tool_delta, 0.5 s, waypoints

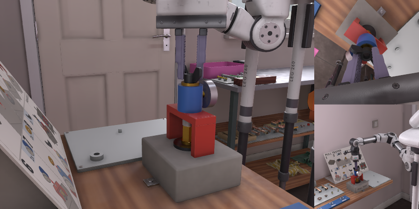R 57 67 479, 0 100 0, -98 0 21, 20. Camera 256, 0 25 97, 100 0 0

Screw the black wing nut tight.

R500500500500500501539
